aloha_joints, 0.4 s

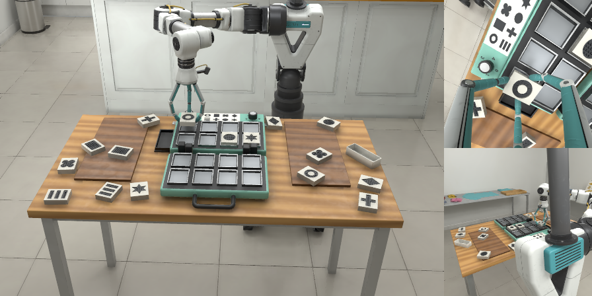R joints 120 67 -101 101 98 -95 34, 605 -430 81, 0 0 -100, 100 0 0, 55, tips 0 -29 198, 32 17 199, -31 18 199. Torso joints 201. Base. Camera 2240 -231 976, -85 -4 -53, -5 100 0
[2.100, 1.163, -1.759, 1.766, 1.714, -1.657, 0.594, 0.31, 0.000, -0.029, 0.198, 0.032, 0.017, 0.199, -0.031, 0.018, 0.199, 0.201, 0.000, 0.000, 0.000]

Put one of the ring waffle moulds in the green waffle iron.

[2.067, 1.186, -1.762, 1.794, 1.682, -1.604, 0.598, 0.23, 0.000, -0.019, 0.196, 0.008, 0.009, 0.193, -0.007, 0.010, 0.193, 0.201, 0.000, 0.000, 0.000]
